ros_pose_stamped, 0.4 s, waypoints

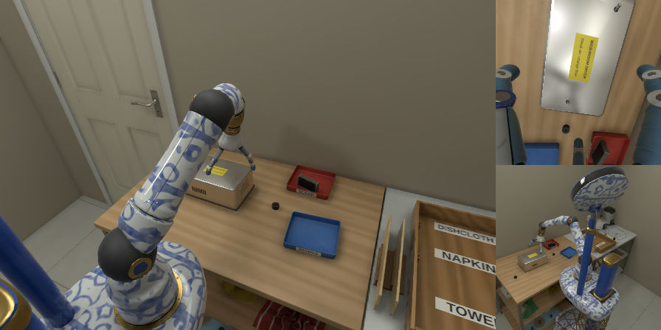R 604 82 161, 3 19 -98, 94 -34 -4, 142, tips 0 -95 138, 82 48 138, -83 48 138. Base. Camera -167 -409 828, 71 37 -60, 43 -90 -5
pose: {position: {x: 0.6043, y: 0.0818, z: 0.1612}, orientation: {x: -0.814, y: -0.572, z: -0.067, w: 0.072}}
gripper: {position: 0.1421}
thumb: {thumb_x: 0.0000, thumb_y: -0.0953, thumb_z: 0.1381}
index: {index_x: 0.0824, index_y: 0.0476, index_z: 0.1384}
middle: {middle_x: -0.0831, middle_y: 0.0481, middle_z: 0.1377}
base: {forward: 0.0000, left: 0.0000, turn_left: 0.000}

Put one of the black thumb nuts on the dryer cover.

pose: {position: {x: 0.6030, y: 0.0389, z: 0.1696}, orientation: {x: -0.722, y: -0.687, z: -0.061, w: 0.048}}
thumb: {thumb_x: 0.0000, thumb_y: -0.0794, thumb_z: 0.1459}
index: {index_x: 0.0665, index_y: 0.0388, index_z: 0.1464}
middle: {middle_x: -0.0666, middle_y: 0.0388, middle_z: 0.1463}
base: {forward: -0.0001, left: 0.0000, turn_left: 0.000}
